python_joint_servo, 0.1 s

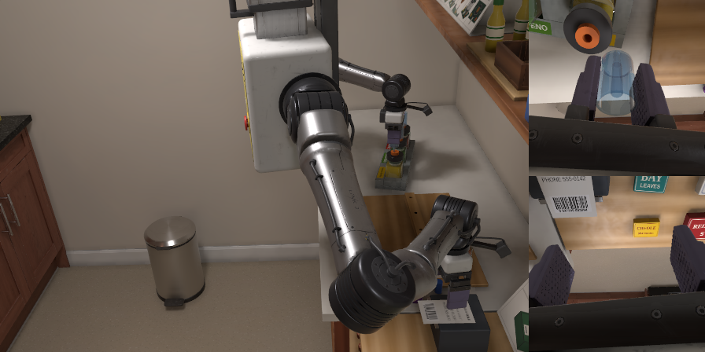R joints -4 72 -26 136 56 -84 51, 280 -350 1066, 0 0 -100, 0 -100 0, 94. L joints 22 69 -44 113 64 -80 15, 387 407 1040, 0 0 -100, -38 -92 0, 31. Torso joints 643. Base. Camera -105 -1217 1861, 3 87 -49, 99 -8 -8
right.servo_j([-0.069, 1.252, -0.446, 2.376, 0.977, -1.469, 0.896])
right.gripper.move(0.094)
left.servo_j([0.378, 1.203, -0.771, 1.971, 1.109, -1.390, 0.255])
left.gripper.move(0.031)
torso.move(0.643)
base.move(0.000, 0.000, 0.000)

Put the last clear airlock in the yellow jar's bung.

right.servo_j([-0.070, 1.254, -0.445, 2.377, 0.978, -1.469, 0.897])
left.servo_j([0.384, 1.213, -0.763, 1.890, 1.135, -1.362, 0.164])
left.gripper.move(0.026)
